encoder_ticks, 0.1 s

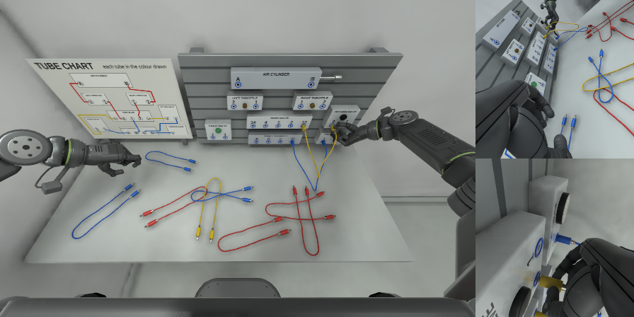R joints 66 54 -79 50 139 -61 96, 634 -352 153, 53 85 -2, -5 0 -100, 1, tips 13 29 90, 15 48 92, 6 38 53, -8 36 47, -18 35 43. L joints 116 92 -125 120 112 -44 -49, 419 305 195, 16 -7 -98, -47 87 -14, 14, tips 14 -21 91, 14 -58 91, 5 -36 63, -8 -34 56, -18 -33 50. Torso joints 710. Base. Head 0 52. Camera 127 0 614, 62 0 -78, 0 -100 0
2802,2666,1150,2619,3631,1354,3144,1,13,29,90,15,48,92,6,38,53,-8,36,47,-18,35,43,3368,3099,620,3409,3325,1551,1486,14,14,-21,91,14,-58,91,5,-36,63,-8,-34,56,-18,-33,50,710,0,0,2048,2047,2635

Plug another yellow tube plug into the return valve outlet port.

2811,2639,1152,2573,3629,1338,3136,0,17,48,79,20,30,79,6,38,53,-8,36,47,-18,35,43,3367,3096,619,3406,3327,1552,1484,15,14,-20,91,14,-58,91,5,-36,63,-8,-34,55,-18,-33,50,710,0,0,2048,2047,2633
